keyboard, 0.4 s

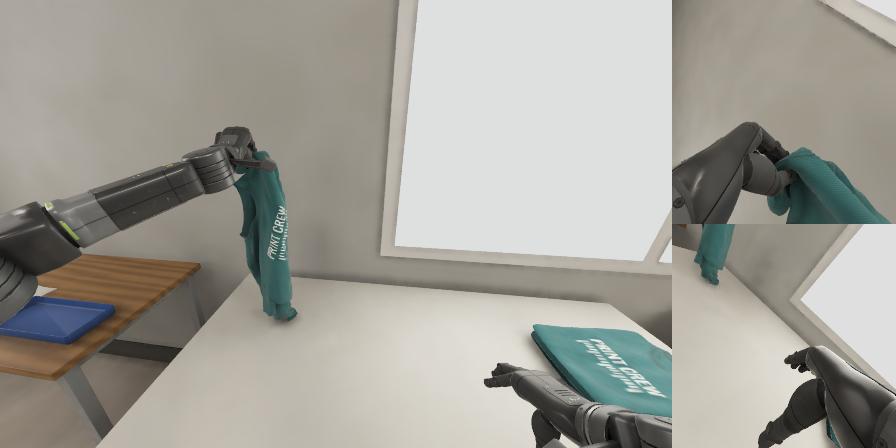R 294 444 243, -1 98 18, -4 -18 98, 96, tips 15 -12 123, 21 106 124, 4 106 125, -13 107 122, -28 104 102. L -229 53 658, -4 44 90, 3 90 -44, 4, tips 16 -34 125, 22 -54 127, 4 -52 127, -13 -47 122, -28 -49 109. Base. Head 8 20. Camera 1463, 0 36 93, 100 0 0

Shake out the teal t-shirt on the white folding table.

L> d11 f77 s15 k7 q1 x4
